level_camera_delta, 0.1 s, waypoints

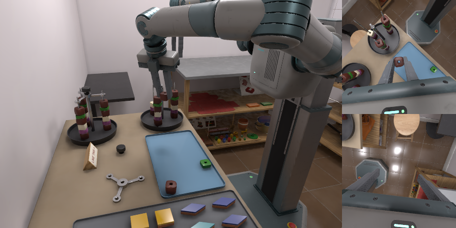R 36 260 1332, 0 100 0, -25 0 97, 128. L -21 296 762, 13 95 29, 91 0 -41, 30. Base. Camera 496, 0 44 90, 100 -1 0

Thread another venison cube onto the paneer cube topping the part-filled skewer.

R501499500500500500500 L475472581501507500497 B500500500
